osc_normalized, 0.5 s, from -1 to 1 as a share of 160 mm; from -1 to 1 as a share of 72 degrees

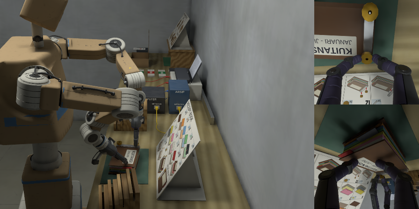R 313 -15 65, 54 36 -76, -55 84 0, 34, tips 0 -25 146, 0 25 147. L 394 105 76, -1 0 -100, 20 98 0, 18, tips 0 18 145, 0 -16 146. Base. Camera 192 -1340 859, 19 91 -37, 98 -19 2

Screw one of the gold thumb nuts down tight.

[0.000, 0.000, 0.000, 0.000, 0.000, 0.000, 0.48, 0.000, 0.000, 0.000, 0.000, -0.011, 0.000, -0.003, 0.002, -0.005, -0.007, -0.001, -0.829, 0.95, 0.000, 0.000, 0.000, 0.000, 0.000, 0.000, 0.000, 0.000, 0.000]
